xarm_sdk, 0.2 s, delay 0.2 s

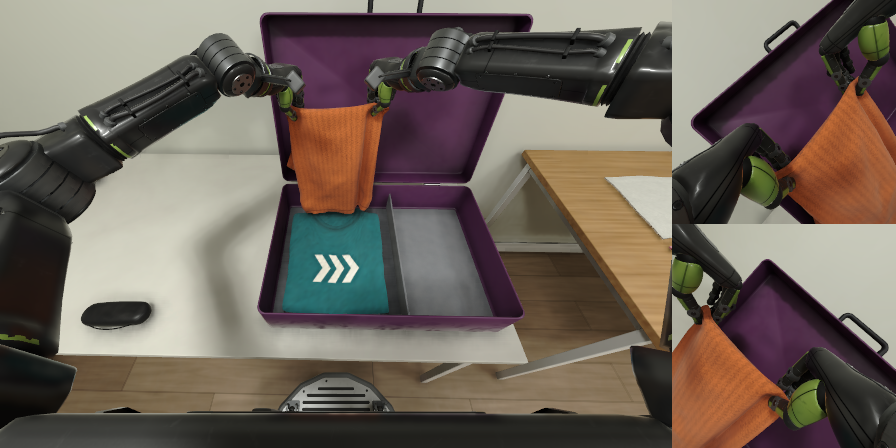R 678 -87 381, 35 12 -93, 86 35 37, 1, tips 21 31 123, 22 49 125, 3 45 124, -12 47 121, -28 49 109. L 676 90 371, 32 -13 -94, -87 35 -35, 4, tips 13 -28 123, 21 -47 124, 5 -47 126, -13 -48 122, -28 -49 110. Base. Head 0 52. Camera 101 0 674, 61 0 -79, 0 -100 0
right.set_servo_cartesian([677.6, -87.2, 381.3, 158.5, 1.1, 111.8])
right.set_gripper_position(9)
right.move_thumb(21.3, 30.9, 123.3)
right.move_index(21.5, 49.1, 125.3)
right.move_middle(3.2, 44.8, 124.3)
right.move_ring(-12.5, 46.9, 121.4)
right.move_little(-28.0, 48.8, 109.4)
left.set_servo_cartesian([675.7, 90.2, 370.7, -159.5, -0.1, -112.1])
left.set_gripper_position(34)
left.move_thumb(12.8, -28.2, 123.2)
left.move_index(20.7, -46.9, 124.5)
left.move_middle(5.2, -47.2, 125.7)
left.move_ring(-12.8, -48.2, 122.3)
left.move_little(-28.0, -48.8, 109.7)
base.move(0.0, 0.0, 0.0)
head.move(0.1, 51.9)

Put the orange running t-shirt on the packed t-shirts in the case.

right.set_servo_cartesian([677.8, -88.4, 372.0, 159.7, 0.9, 111.8])
right.set_gripper_position(0)
right.move_thumb(19.8, 64.9, 107.1)
right.move_index(18.4, 26.5, 113.8)
right.move_middle(5.3, 36.5, 119.2)
right.move_ring(-12.5, 46.8, 121.4)
right.move_little(-27.5, 49.6, 109.4)
left.set_servo_cartesian([675.4, 90.5, 359.6, -160.7, -0.2, -112.1])
left.set_gripper_position(0)
left.move_thumb(19.6, -64.9, 107.1)
left.move_index(18.6, -26.7, 113.5)
left.move_middle(5.1, -36.0, 118.6)
left.move_ring(-12.4, -47.2, 121.6)
left.move_little(-27.9, -48.8, 109.7)
base.move(0.0, -0.1, 0.0)
head.move(-0.1, 52.0)
